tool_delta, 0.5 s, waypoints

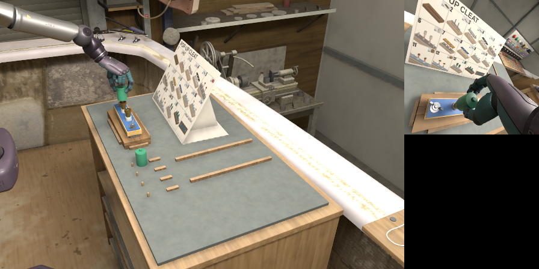R -310 616 1352, 0 100 -1, 100 0 -10, 30, tips 15 24 124, 24 69 125, 6 69 125, -10 43 56, -22 42 51. Base. Camera 792, 0 52 85, 100 0 0

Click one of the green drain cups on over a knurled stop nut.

R500500530500500500485t503533488i498483495m499484493r500500500l500500500 B500500500
